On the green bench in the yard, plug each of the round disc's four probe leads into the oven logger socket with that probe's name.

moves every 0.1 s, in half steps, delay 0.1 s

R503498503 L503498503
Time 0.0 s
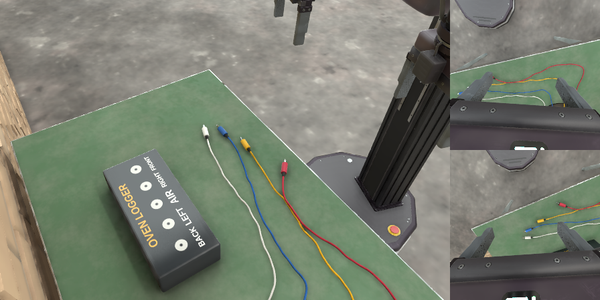C548 R534604430500600500525500403110e566499497 L580604359500600500525500403110e652512359

B500500494
B500500480
B500500463
B500500448
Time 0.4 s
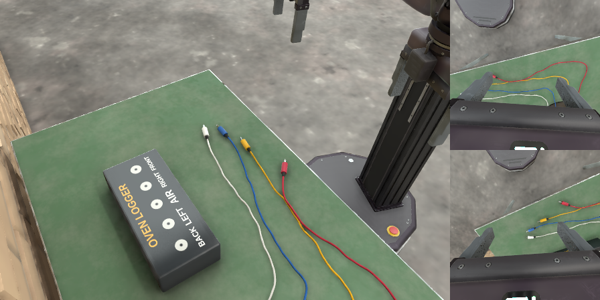C548 R532604433500600501521500402110e566499498 L576604361500600501521501402110e649512358

B500500440
B500501439
B500501445
B501500457
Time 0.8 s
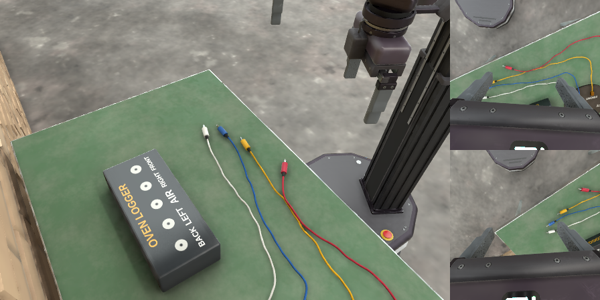C548 R526604453500600500503500400110e572499510 L556604374501600500503500400110e629512358

B501500474
hold
hold
hold
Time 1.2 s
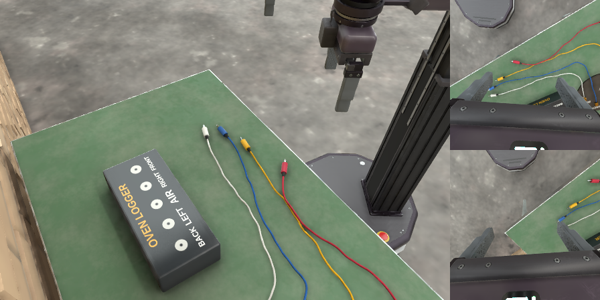C548 R525604460500600500497500400110e575499515 L549604379500600500496500400110e619512358

hold
hold
hold
hold
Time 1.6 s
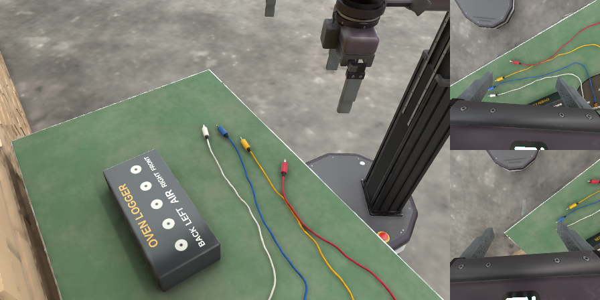C548 R525604459500600500497500400110e575499515 L550604378500600500497500400110e619512358

hold
hold
hold
L502500501502500501500
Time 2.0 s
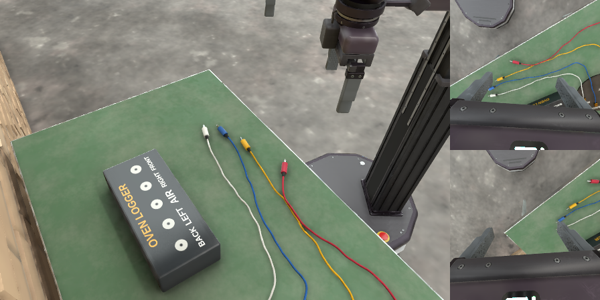C548 R525604459500600500497500400110e575499515 L550604378500600500497500400110e619512358

L496504500505500503500
L489508498507500507500
L486512496511502509500e506532478
L482518496514502511500e508546472
